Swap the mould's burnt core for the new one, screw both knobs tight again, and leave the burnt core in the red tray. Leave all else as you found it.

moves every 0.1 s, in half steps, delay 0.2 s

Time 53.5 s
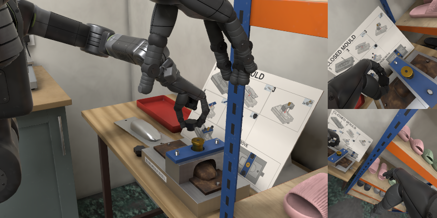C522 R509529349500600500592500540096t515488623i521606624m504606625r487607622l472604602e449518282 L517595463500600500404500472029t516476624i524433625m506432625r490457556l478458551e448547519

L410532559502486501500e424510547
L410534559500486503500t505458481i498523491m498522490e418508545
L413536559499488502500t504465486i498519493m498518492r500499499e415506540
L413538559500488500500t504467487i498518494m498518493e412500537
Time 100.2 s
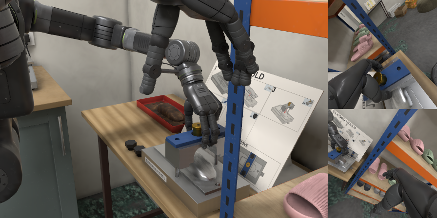C522 R510529349500600500592500539096t515488623i521606624m504606625r487607622l472604602e448518282 L523597443500600502452498587063t515492625i524414626m506414625r490457556l478458551e455540515

L496516502e503508492
Le504496498
hold
hold
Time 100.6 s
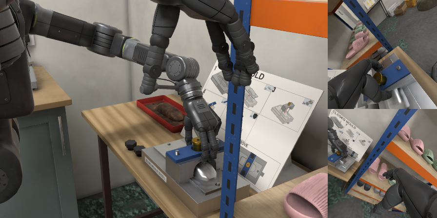C522 R510529349500600500592500539096t515488623i521606624m504606625r487607622l472604602e448518282 L523606443500600502452498588063t515492625i524414626m506414625r490457556l478458551e454545513

L497498500t503459491i499520498m500520496
L497496500t501486499i500507500m500507499
Lt500501500i500499500m500499500
Li500499500m500499500
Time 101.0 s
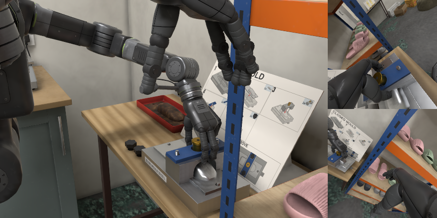C522 R510529349500600500592500540096t515488623i521606624m504606625r487607622l472604602e448518282 L523606443501600502452499587064t516493625i524414626m506414625r490457556l478458551e454545513

L496496502t500501500i500498500m500498500
Lt500501500i500497500m500497500
Lt500503499i500494500m500495500r500501501l500501501
L498498503t500510499i500489500m500490500r500501502
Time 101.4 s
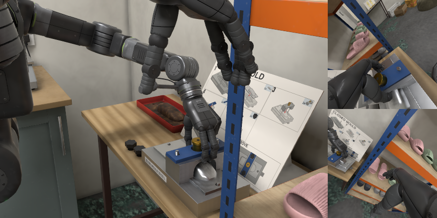C522 R509529349500600500592500540096t515488623i521606624m504606625r487607622l472604602e448518282 L523606442501600502452499587069t515496625i524412626m506412625r490457556l478458551e454544513

L498478503m500489500r500501505l500501504
L498454503t500506500i500493500m500493500r500501504l500501504
L496428505t500500501i500499500m500499500r500501507l501501506
L489416514500496500500t500494501i500503500m500503500r500501506l501501506
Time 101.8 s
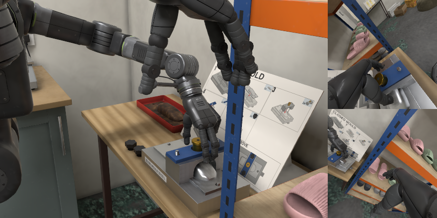C522 R509529349500600500592500539096t515488623i521606624m504606625r487607622l472604602e448518282 L523603443500600502452499587089t515504624i524401626m506401625r490458559l478460553e454544513

L467430535500474500500t500488501i500509500m500509500e472454552
L443460557500450500500t500488500i500511500m500512500
L427486570500434500500t500490500i500510500m500512500
L425498573497430500500t500491500i500510500m500512500
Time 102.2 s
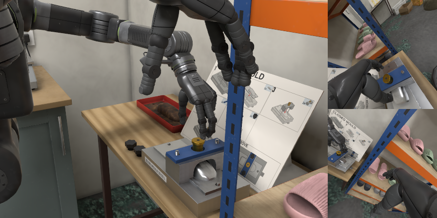C522 R510529349500600500592500540096t515488623i521606624m504606625r487607622l472604602e448518282 L518589447501600502441498581076t515497625i524406626m506406625r490460565l479461560e452536520

L425508573497430500500t500490500i500510500m500512500
L429516571498430499500i500510500m500505500
L430526570500432500500t500498500i500504500m500504500
L431534571499436502500t500502500
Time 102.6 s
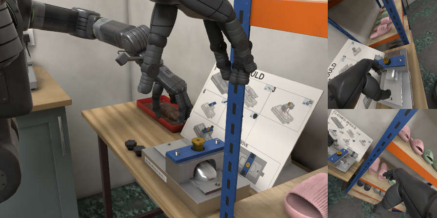C522 R509529349500600500592500540096t515488623i521606624m504606625r487607622l472604602e448518282 L503589462501600501410500544051t515486625i524419626m506421626r490460566l479461560e435535534

L431540571499438502500t500493499i499504499m500506499r500500499l500500499
L431546571499438502500t500499500i500502500m500501500r500500501l500500499
L434552568499440502500t500493499i499505499m500504499r499500500e437522509
L436558564500440503500t500502500i500499500m500498500r500500501l500500501
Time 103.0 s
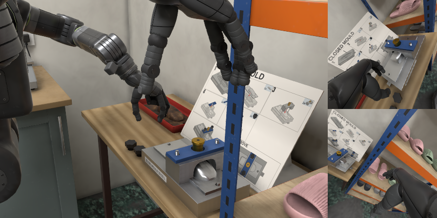C522 R509529349500600500592500540096t515488623i521606624m504606625r487607622l472604602e448518282 L489596476501600500400501499043t515482624i524424625m506425625r490460565l479461559e419541540

L445560556502446501500i500499500l500500501
L456560547502456501500
L471556531500474500500
L485548516500490500500
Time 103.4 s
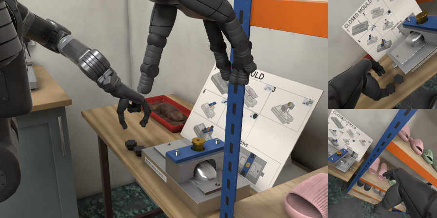C522 R509529349500600500592500540096t515488623i521606624m504606625r487607622l472604602e448518282 L476608489500600500408500460043t515482624i523424625m506424625r490460566l478461560e406546541

L497528508
L502510501
hold
hold
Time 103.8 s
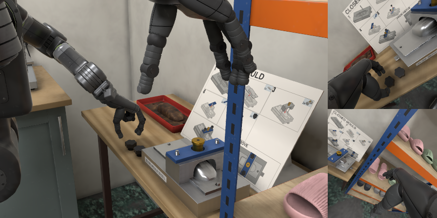C522 R509529349500600500592500539096t515488623i521606624m504606625r487607622l472604602e448518282 L473616492500600500412500453044t515482624i524424625m506424625r490460566l478461560e402550540

hold
hold
L503500502
L505502504
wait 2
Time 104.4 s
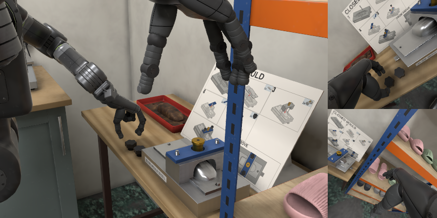C522 R509529349500600500592500539096t515488623i521606624m504606625r487607622l472604602e448518282 L473616491500600500412500453044t515482624i524424625m506424625r490460566l478461560e402550540

hold
L500516500500506500500
L500532500500512500500t500497500i500503500m500502500
L500542500499510502500t500495500i500505500m500504500e500506497
L502540501i500505500m500504500e504508495
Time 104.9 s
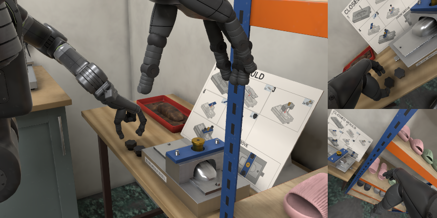C522 R509529349500600500592500540096t515488623i521606624m504606625r487607622l472604602e448518282 L474617491500600500411500454044t515482624i524424625m506424625r490460566l478461560e402551540

L502526501500502500500t500496500i500505500m500504500
L502510501t500496500i500505500m500504500
Lt500501500i500500499m500504500
Li500499500m500504500
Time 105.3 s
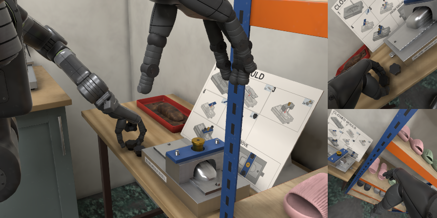C522 R509529349500600500592500540096t515488623i521606624m504606625r487607622l472604602e448518282 L474625491500600500409500459035t515478624i524429625m506428625r490460566l478461560e402552539

Lt500490498i499506499m500503499r500500499l500500499
Lt502470491i498515497m500511496r500500497l500500497
Lt503462486i498519495m500514494l501500497
Lm499515494r500500497
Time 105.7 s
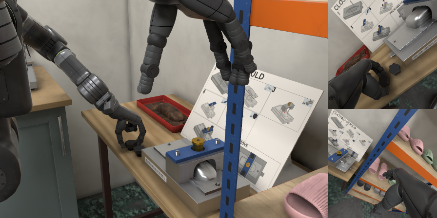C522 R509529349500600500592500540096t515488623i521606624m504606625r487607622l472604602e448518282 L474625491500600500409500459032t515478624i523431625m506431625r490460566l478461560e402552539

L500496503t504464486i498520494m499517493r500500497l501499497
L500476503t505463485i497521493
L504452501m500518493r500500497
L521432489r500500497l500500498
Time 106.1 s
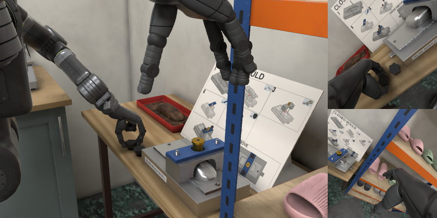C522 R509529349500600500592500539096t515488623i521606624m504606625r487607622l472604602e448518282 L474624491500600500409500459030t515475624i524431625m506431625r491460562l479460556e402552539

L543424475
L565432460t505461483i498522492m499519492r499499497l500500498e580498486
L581442449t504466487i498520494m499516494l500499498e599502474
L586450446e604506462
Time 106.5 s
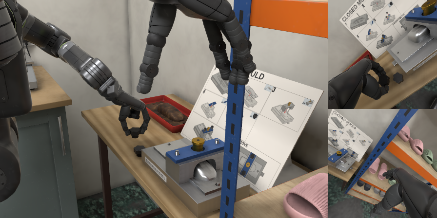C522 R509529349500600500592500539096t515488623i521606624m504606625r487607622l472604602e448518282 L479611488500600500409500459030t515475624i523431625m506431625r491460559l479460553e406550540

L589454443r500499498e600504454
L587460444l500499499e596500449
L590460444e593496443
L587464444r500498499e587494441
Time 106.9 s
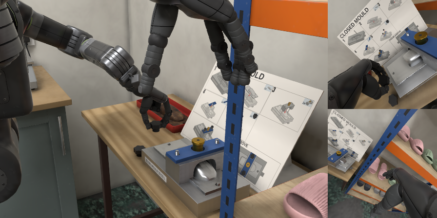C522 R509529349500600500592500539096t515488623i521606624m504606625r487607622l472604602e448518282 L495602478499600500409499459030t515475624i524431625m505431625r490459557l478459552e426550533

L590464444e584490436
L589468443e579486432
L589470443t504464485i498521493m500517493e573484427
L589480443t505459482i497523492m500519492e566484422
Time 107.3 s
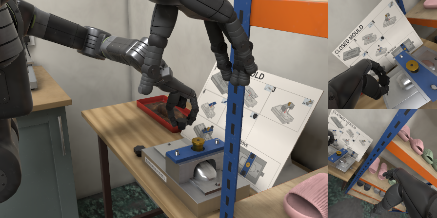C522 R509529349500600500592500539096t515488623i521606624m504606625r487607622l472604602e448518282 L516594464499600500409499459030t515475624i523431625m505431625r490457556l478458551e445549521

L585492447t506456479i497525491m500521491e558486423
L562512460t506454477i497527490m500522490
L535526479
L512524494
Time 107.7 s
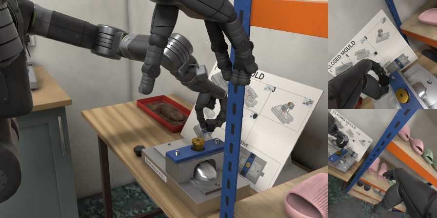C522 R509529349500600500592500539096t515488623i521606624m504606625r487607622l472604602e448518282 L534591452499600500409499459029t515475624i524431625m506431625r490457555l478458551e459546505

hold
Lt507459482i494521492m497519492
Lt506466487i495518494m497516494
Lt507465487i495518494
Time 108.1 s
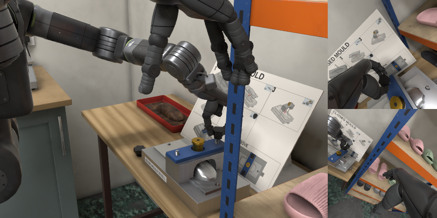C522 R509529349500600500592500539096t515488623i521606624m504606625r487607622l472604602e449518282 L537594450499600500409500459029t514475624i527432625m509431625r490457555l478458551e461547500

hold
hold
hold
hold
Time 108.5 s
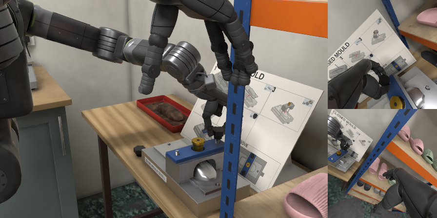C522 R509529349500600500592500540096t515488623i521606624m504606625r487607622l472604602e449518282 L537594450500600500409500459029t517476624i524431625m506432625r490457555l478458551e461547500

L498504503
L498510506t502465486m500514494
L498514506
L499514504500506500500
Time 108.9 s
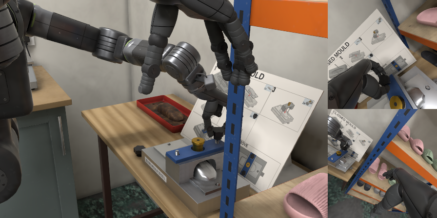C522 R509529349500600500592500539096t515488623i521606624m504606625r487607622l472604602e449518282 L537595450500600500409500459029t517476624i523431625m506432625r490457555l478458551e461547500

L500510503500544500500
L499504504500586500500t502462485i498520493m499515494e475482557
L501504506500602500500t503458482i498523493m499517493
L500506503499600502500t503455478i497525491m499519491e484466546
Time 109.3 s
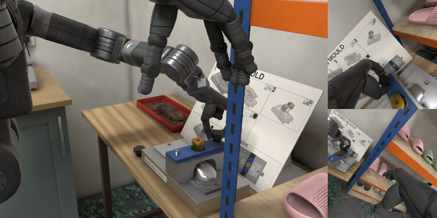C522 R509529349500600500592500540096t515488623i521606624m504606625r487607622l472604602e449518282 L537597451500600500402500478029t517476624i523431625m506432625r490457555l478458551e459548503

L500506503499592502500t504453476i496526490m499520490
L500506503498584499500m499520491
L501504506498578499500
L502504504498558499500
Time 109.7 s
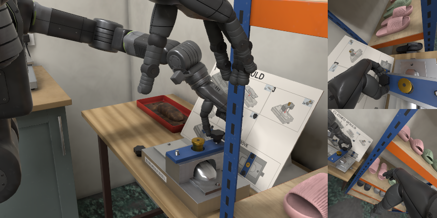C522 R509529349500600500592500540096t515488623i521606624m504606625r487607622l472604602e448518282 L537597451499600501410499545029t517475624i523431625m505433624r490457555l478458551e456542512

L502504504498530499500t502454477i498528490
hold
hold
Lt501455479i499527490m501519492
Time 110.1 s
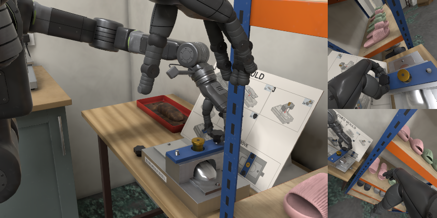C522 R509529349500600500592500539096t515488623i521606624m504606625r487607622l472604602e448518282 L537597451500600500430500571028t518475624i522430625m505433624r490457555l478458551e457541512

L502502504t499477493i500513497m501509497
Lt501500500i499500500m499500500
L500502503t501501500i499499500m499500500
Lt500501500i499498500m499499500
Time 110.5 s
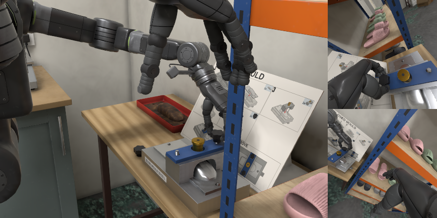C522 R509529349500600500592500539096t515488623i521606624m504606625r487607622l472604602e448518282 L537597451500600500430500571030t518476624i523430625m506432625r490457555l478458551e457541512

Lt500501500i499498500m500498500
L502500501t500502500i499497500m500497500
L505496491t498508500i500492500m501491500r500501502l500500502
L513494480t498506500i501494500m501493500r500502506l501502505e516492480
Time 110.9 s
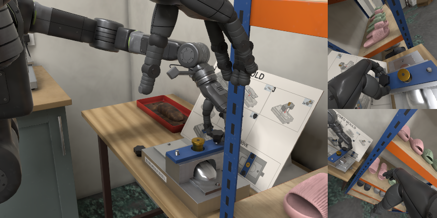C522 R509529349500600500592500539096t515488623i521606624m504606625r487607622l472604602e448518282 L537598451500600500430500571035t518478624i522427626m504430625r490457555l478458551e457541512

L530494488t497503500i502497500m501496501r500502504l500502503e525490469
L542496498500500500500i502502500r500502507l501502505
L545498492t497492499m501501500l500500503
L535498474t498489500r500501505
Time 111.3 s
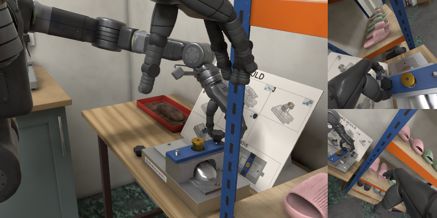C522 R509529349500600500592500540096t515488623i521606624m504606625r487607622l472604602e448518282 L540597449500600500430500571053t517490625i522421626m505423625r490459560l479460555e459540508

L514498460t501487499l500500502
L489498456t504488500
L463498463t507491499
L446500478t510497500
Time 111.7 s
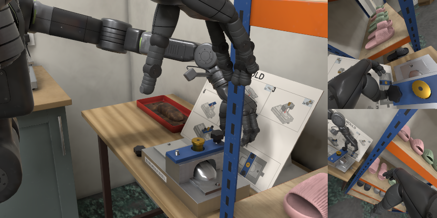C522 R510529349500600500592500540096t515488623i521606624m504606625r487607622l472604602e448518282 L547597445500600500430500571044t508483624i524424626m506424625r490460566l478460558e464540500

L447502506t510504501l500501501
L458504531t507509502e478498541
L485502544t502511502
L508502547t498511502
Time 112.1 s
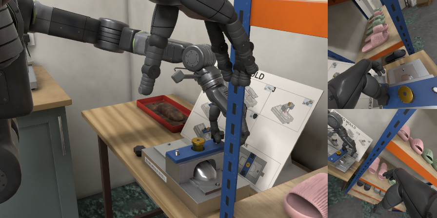C522 R509529349500600500592500539096t515488623i521606624m504606625r487607622l472604602e448518282 L539597441500600500430500572034t519472623i524424626m506424625r490460566l478461559e461541505

L533502536t495509501
L547502524t492507501
L550500501t490499500
L542500479t489490500
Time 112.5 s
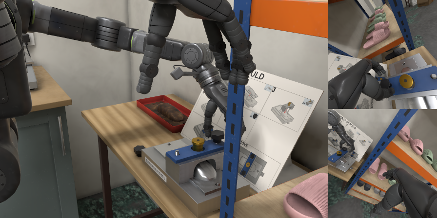C522 R509529349500600500592500540096t515488623i521606624m504606625r487607622l472604602e448518282 L540597448499600500430500571053t527492625i524424626m506424625r490460566l478461560e459540508

L518498461t491484499
L492498453t497482499
L464498461t503484499
L446498475t510489500e486496530
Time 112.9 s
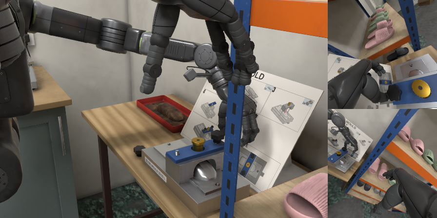C522 R510529349500600500592500540096t515488623i521606624m504606625r487607622l472604602e448518282 L547598445500600500430500571051t506490623i524424626m506424625r490460566l478461560e464540501

L443502504t512498502
L455504528t511507503
L481506546t507511503
L508506552t502515503
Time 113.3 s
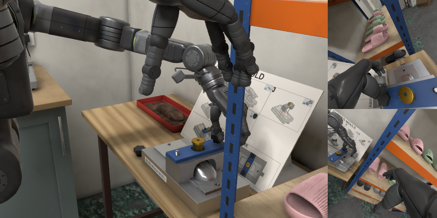C522 R509529349500600500592500539096t515488623i521606624m504606625r487607622l472604602e448518282 L539597440500600500430500572029t514468622i524424626m506424625r490460566l478461560e462539505

L533504542t497515502
L549504528t492513501
L552504508t485506500
L545502485t484494500
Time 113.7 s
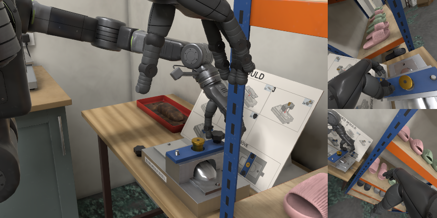C522 R508529349501600500592499540096t515488623i521606624m504606625r487607622l472604602e448518282 L540597447499600500430500571049t531488624i524424626m506424625r490460566l478461560e460540508

L520500462t488485500
L492498453t495482500
L465496460t502482500
L447498473t509485501e488496529
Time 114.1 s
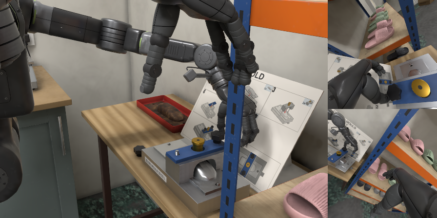C522 R510529350500600500592500540096t515488623i521606624m504606625r487607622l472604602e448518283 L547598445500600500430499571055t506494623i524424626m506424625r490460566l478461560e464540501

L442502500t514494501
L453506527t513505502
L480506545t510512503
L508506552t505517503
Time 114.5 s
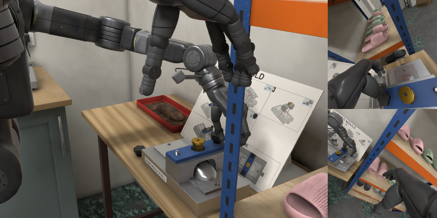C522 R509529348500600500592500539096t515488623i521606624m504606625r487607622l472604602e448518282 L539597440500600500431500572028t512467622i524424626m506424625r490460566l478461560e462539505

L534506544t499518503
L548504530t493517502
L551504510t488511501
L547502489t485499500
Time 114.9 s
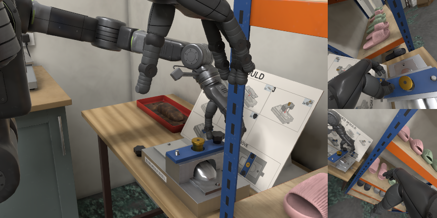C522 R508529349501600500592499540096t515488623i521606624m504606625r487607622l472604602e449518282 L540597447499600499430500571047t534485624i524424626m506424625r490460566l478461560e460540508

L523502465t486486501
L496500451t488479500
L466498456t497478499e497496510
L448498469t507478500
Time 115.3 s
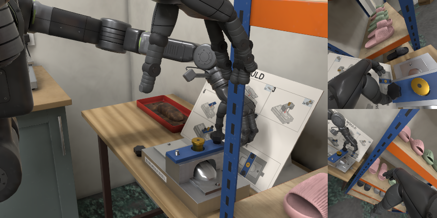C522 R510529350500600500592500540096t515488623i521606624m504606625r487607622l472604602e448518283 L547598446500600501430499571061t508499623i524424626m506424625r490460566l478461560e464540501

L444498494t515485501
L450502519t516499502
L477506543t514508503
L505506552t510516504
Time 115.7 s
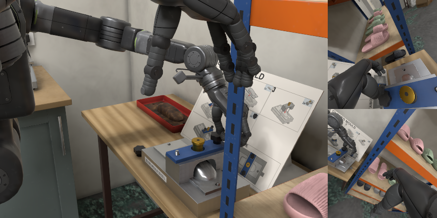C522 R510529348500600500592500539096t515488623i521606624m504606625r487607622l472604602e448518282 L540597441500600500431500572026t508465620i524424626m506424625r490460566l478461560e462539505

L531506548t504521504
L546508536t495524505
L549510516t488526504
L542510502t480525504
